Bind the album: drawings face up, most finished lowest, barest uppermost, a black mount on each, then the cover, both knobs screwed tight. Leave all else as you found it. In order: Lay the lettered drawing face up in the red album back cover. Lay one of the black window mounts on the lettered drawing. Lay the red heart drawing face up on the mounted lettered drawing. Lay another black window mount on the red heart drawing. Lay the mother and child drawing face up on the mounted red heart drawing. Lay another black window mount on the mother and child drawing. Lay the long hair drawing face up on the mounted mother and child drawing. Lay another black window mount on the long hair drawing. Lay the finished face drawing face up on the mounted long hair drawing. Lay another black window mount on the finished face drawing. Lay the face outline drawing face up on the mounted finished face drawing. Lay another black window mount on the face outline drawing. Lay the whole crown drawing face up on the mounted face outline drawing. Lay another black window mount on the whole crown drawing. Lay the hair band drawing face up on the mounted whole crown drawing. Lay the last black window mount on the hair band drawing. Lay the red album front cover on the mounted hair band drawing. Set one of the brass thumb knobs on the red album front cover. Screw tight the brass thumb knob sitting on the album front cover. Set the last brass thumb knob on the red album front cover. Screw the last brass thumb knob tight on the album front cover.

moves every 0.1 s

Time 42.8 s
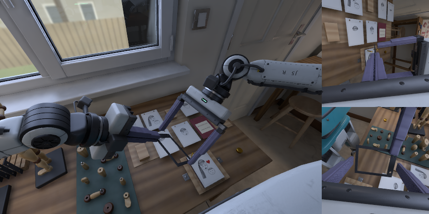C544 R511594303446575461441500581128e616540300 L498591308566567535554426539001e387547249

R495507496500500501492
hold
R499501499
hold
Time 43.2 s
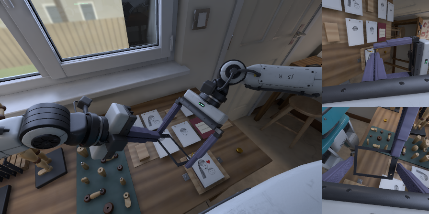C544 R510597302445574461442500581127e616540301 L498591308566567535554426539001e387547249

hold
hold
L500500500500500500528
R500500500500500500496
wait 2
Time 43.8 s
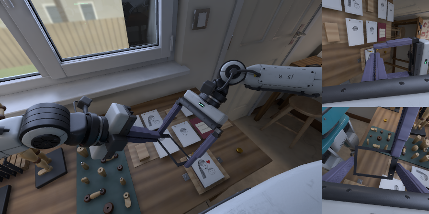C544 R509597302445574461442500581123e616540301 L498591308566567535554426539003e387547249

hold
hold
R502502501500500499500 L499499500
R510509503501501496500 L495495498
